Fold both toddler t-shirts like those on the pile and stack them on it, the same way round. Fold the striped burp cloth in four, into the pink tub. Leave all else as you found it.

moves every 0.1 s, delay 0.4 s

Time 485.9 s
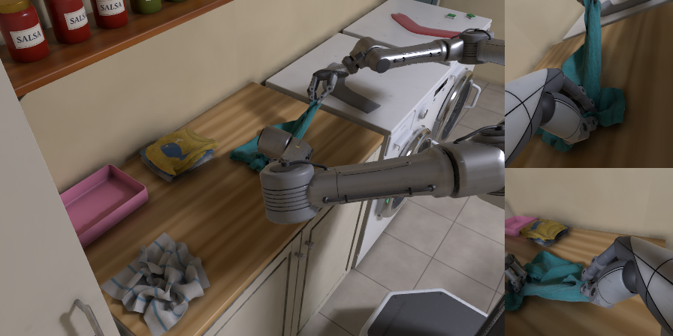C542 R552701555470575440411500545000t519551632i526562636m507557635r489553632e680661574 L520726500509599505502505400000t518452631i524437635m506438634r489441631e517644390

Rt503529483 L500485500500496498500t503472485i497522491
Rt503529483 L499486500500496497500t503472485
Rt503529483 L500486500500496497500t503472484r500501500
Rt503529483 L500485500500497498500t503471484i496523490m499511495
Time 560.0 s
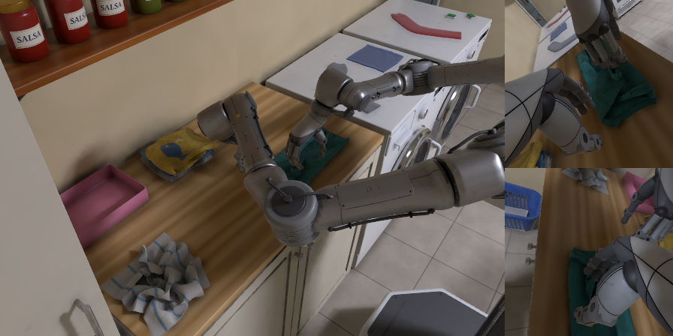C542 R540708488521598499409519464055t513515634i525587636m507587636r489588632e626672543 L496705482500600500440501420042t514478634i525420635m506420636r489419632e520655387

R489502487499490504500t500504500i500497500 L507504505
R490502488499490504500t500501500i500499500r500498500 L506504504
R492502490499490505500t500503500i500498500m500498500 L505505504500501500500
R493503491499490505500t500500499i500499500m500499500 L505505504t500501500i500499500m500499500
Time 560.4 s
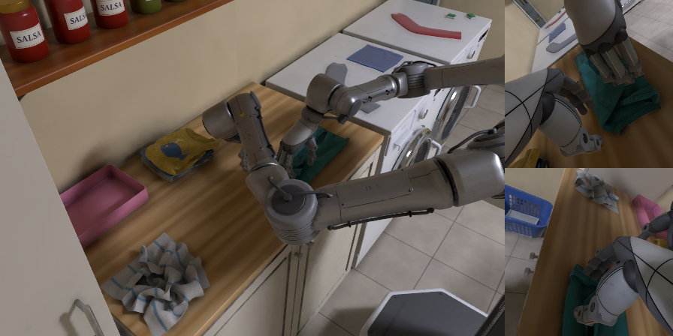C542 R532709481515599501415513450054t513516634i525586636m507586636r489587632e621671538 L499707484501600500439501421043t514479634i525420635m506420636r489419632e520656389

R494503493499490505500m500499500 L504505504
R496503494499490504500t500501500i500499500r500498500 L504505502
R498503495499490504500t500500501m500499500 L503505501
R499503496499490504500 L503505501500501501500
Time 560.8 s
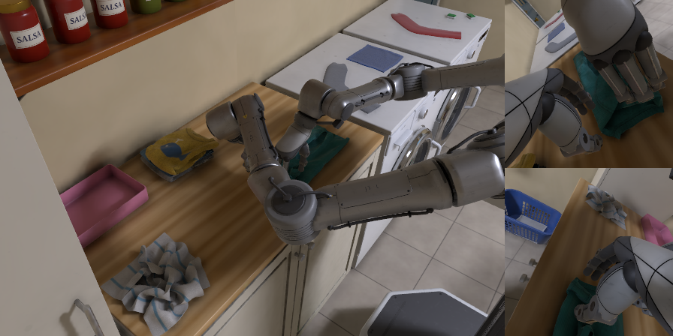C542 R527711475509600501423507437049t513518634i525584636m507584636r489585632e618670534 L501709486501600500438501421043t514479634i525420635m506420636r489418632e520658390

R500505498499494503500 L503507501
R501507499 L503508501
R501510499 L502510501
R500512499500500500500 L502512501
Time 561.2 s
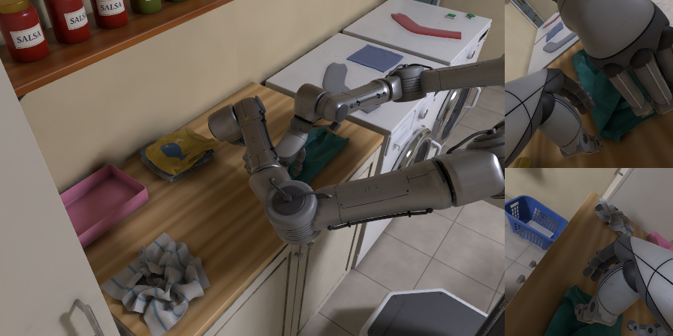C542 R524713473503600501433502426047t513519634i525583636m507583635r489583632e616670532 L502712487501600500438501421044t514480634i525419635m507419636r489418632e521659391

R501513499 L502513500
R501512499 L502512500
R501511499 L502510500e501503505
R501509500 L502508500
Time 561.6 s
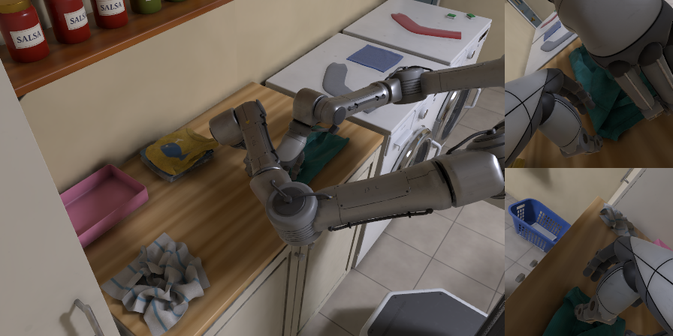C542 R524716472500600500437500422047t513519635i525582636m507583635r489583632e617672531 L502716488500600500437500422044t514480634i525419635m507419636r489418632e522661392

R502507500 L501506500
R502506500 L501506500
R502505500 L501505501
R502504500 L502504500
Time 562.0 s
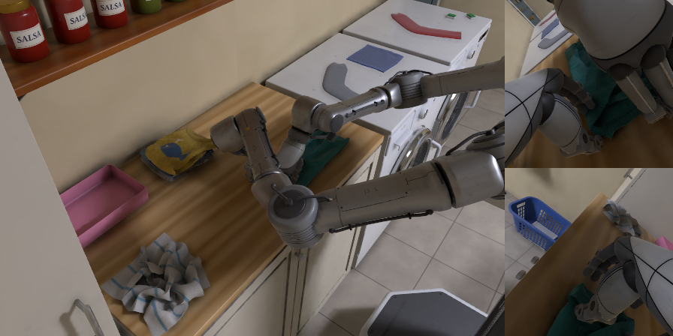C542 R523722471500600500437500422047t513519635i525582636m507583635r489583632e617674529 L502722488500600500437500422044t514480634i525419635m507419636r489418632e522663393

R502503500 L502503500500500500500
R501503500t500500499 L502502500
hold
L501502499
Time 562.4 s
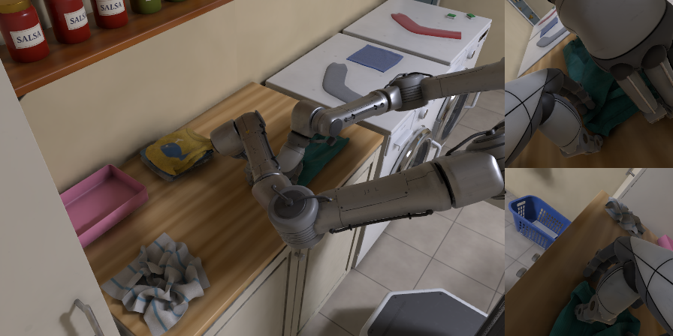C542 R523725471500600500437500422047t513519635i525582636m507583635r489583632e617676528 L502725488500600500437500422044t514480634i525419635m507419636r489418632e523665393

hold
Lm500498500
Rt500501501i500498500m500498500r500498499 Lt500499500i500501500m500501500r500502500
Ri500499500m500499500r500496499 Lt500497500r500504500
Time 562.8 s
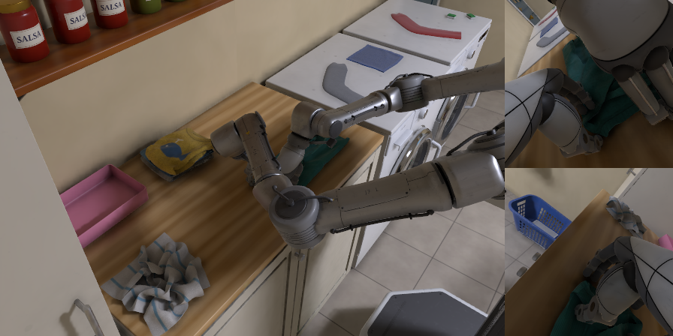C542 R523726471500600500437500422048t513519634i525582636m507583635r489583632e617676528 L502726488500600501437501422044t514480634i525420635m506420635r489418632e523665393

Rt500508499i500495499m500497499r500494500 Lt501490499i500505500m500503500r500506500
Rt500501500i500499500m500498500r500499500 Lt500498500i500501500m500501500r500501500
Rt501504500i500498500m500497500r499500500 Lt500494499i500504500m500502500r500502500
Rt500504500i500498500m500499500r500497500 Lt500502500i500501500m500500501r500500499
Rt501515498i499492499m500497499 Lt499500500r500502500
Rt500502500i500499500m500499500r500499500 Lt500492499i499506499m500503500r500503500
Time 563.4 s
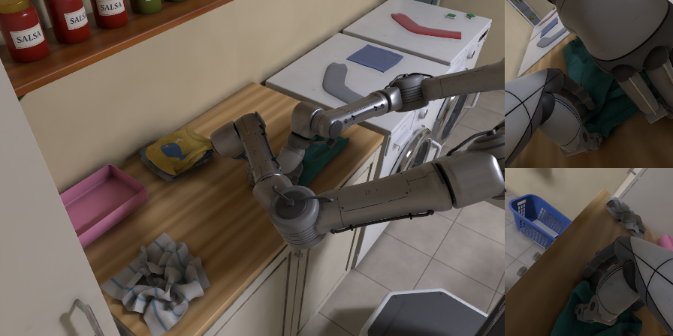C542 R523726471500600500437501422043t514521634i525579635m507580635r489578631e617676528 L503726488501600501437501422036t515474633i525421635m506421635r489423632e523665393

Rt500505499i500498500m500498500r500499500 Lt501482496i499511498m500505498
Rt500509498i500495499m500496500r500496500 Lt501481495i499511497m500506498r500503500
Rt501515497i499491498m500494499r500495500 Lt500487496i500509498m500505499r500503500
Rt501520495i499489497m500493498r500496500 Lt499496499m500504500r500504500
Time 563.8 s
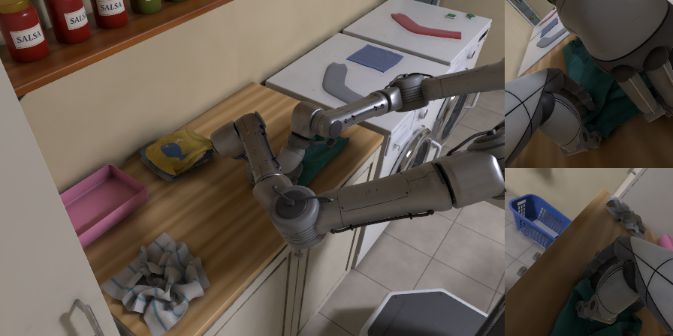C542 R523726471500600500437501422033t515527634i524574635m507578635r489576631e617676528 L503726488501600501437501422036t515474633i525422635m506422635r489424631e523665393

Rt501519494i499490497m500493498r500496500 Lt499497500m500503500
Rt500513496i500492498m500494499r500496500 Lt499494499i499504500m500504500r500503500
Rt499504499i500496500r500496500 Lt499496499r500503500
Rt499506498i500494499m500496500r500496500 Lt499492497i499507499m500505500r500503500
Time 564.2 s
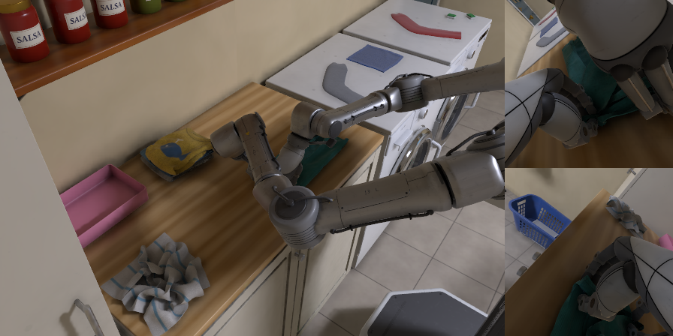C542 R523726471500600500437500422018t516536632i524568634m507573634r489572631e617676528 L502726488500600501437501422008t518455629i524434633m506428633r489428631e523665393

Rt499505499r500496500 Lt499494498i500506499r500503500
Rt500509497i499492498m500496499 Lt500486495i499510497m500506499
Rt500509497i499492498r500497500 Lt500486495m500506499r500503500
Rt501518492i498486495m499493498 Lt501481491i499513495m500507498r500503500
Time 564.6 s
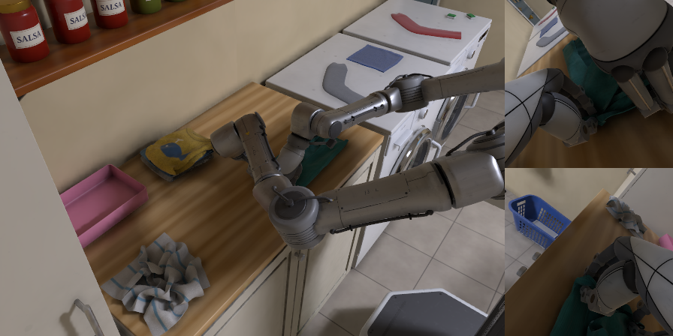C542 R523726471500600500437500422003t518546629i524564633m507567633r489567631e617676528 L502726488500600500437501422003t518453630i524436633m506432633r489432631e523665393

Rt501518492r500498500 Lt501481491i499514495m500507498r500503500
Rt502522489i498483493m500493498r500498500 Lt502477488i498517493m500508497r500502500
Rt502524488i498481493m500493498r500498500 Lt502476487i498518493m499508497r500502500
Rt502524487r500498500 Lt502475487i498519493m499509497r500502500
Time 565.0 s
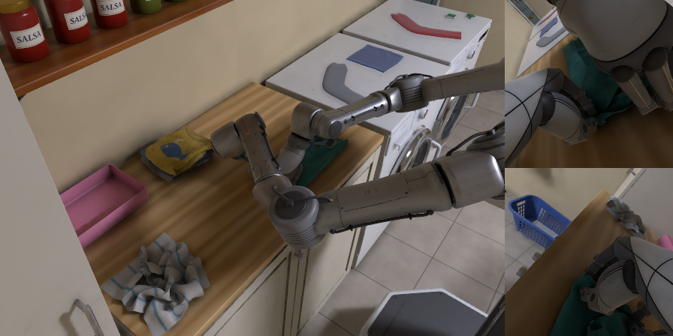C542 R523726471500600500437500422000t518546630i524563634m507563633r489563631e617676528 L502726488500600500437501422000t518452630i524437634m506436634r489436631e523665393

Rt502525487i497480492m500492497r500497500 Lt502475487
Rt503526486i497480491m500491496r500497500 Lt503474486i496519492m500509496r500502500
Rt503527486i497479491 Lt503473486i496520492m500510496
Rt503527486r500498500 Lt503473486
Rt503527486 Lt503473486i498520491r500501500
Rt503527486 Lt503472485i497521491m499510496r500502500
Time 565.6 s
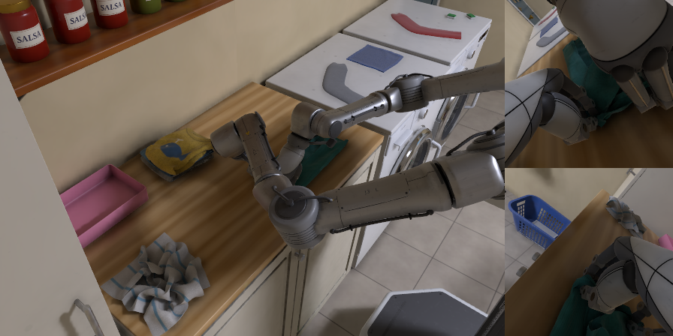C542 R523726471500600500437500422000t518547630i524562635m506560633r489560632e617676528 L502726488500600500437501422000t518452631i526438635m506438634r489440631e523665393

Rt503527486 Lt503472485
Rt503527485i501477490 Lt503472485
Rt503527485m499491496 Lt503472485i501522490
Rt503527485 Lt503472485
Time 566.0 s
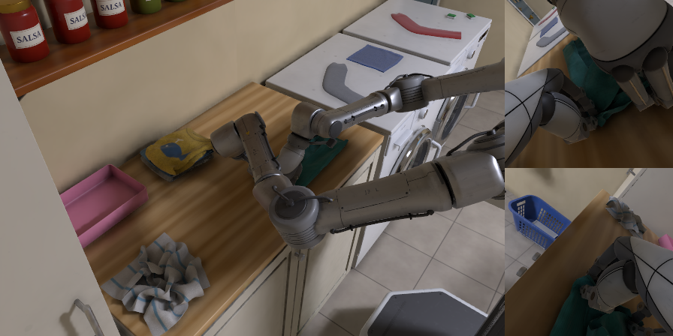C542 R523726471500600500437500422000t518547631i520563635m507560633r489557632e617676528 L502726488500600500437501422000t518452631i524438635m506438634r489441631e523665393

Rt503527485r500499500 Lt503473485m501509496
Rt503527485m500491496 Lt503473485i494521491m501510496r500501500
Rt503527485 Lt503473485
R502498500t503527485 L502499499t503473485m499511495
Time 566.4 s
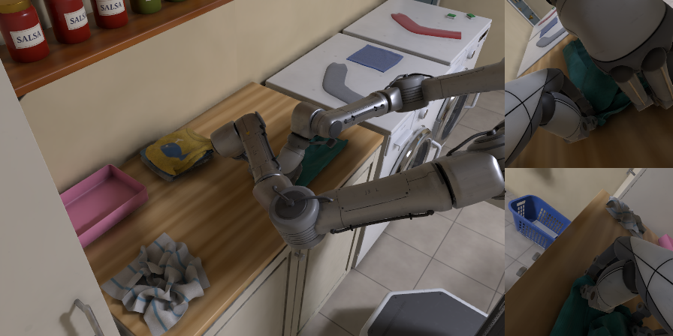C542 R523726471500600500437500422000t518548631i524562635m506560634r489557632e617676528 L502726488500600500437501422000t519451631i522437635m505440634r489443631e523665393

R502495501t503527485 L502496500t503472485i492520491r500501500
R502492501t503527485 L502493500t503472485
R503491501t503527485 L502490501t503472485i493521491
R504490501t503527485 L503489501t503472485i495523490
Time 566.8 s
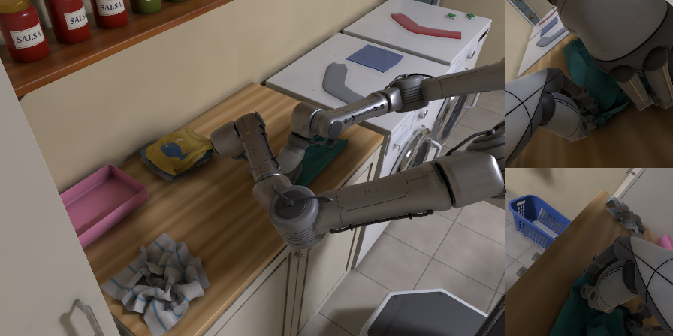C542 R523726471500600500437500422000t518548631i526561635m506559634r489556632e617676528 L502726488500600500437501422000t519450631i529439635m507439635r489444631e523665393

R503489502t503527485 L503489502t503472484
R503488502t503527485 L503489503t503472484i495524489m500512494r500501500
R504488502499500501500t503527485 L504488503499500501500t503472484i502526489m500511495
R505488504498500501500t503527485 L505487503t503472484
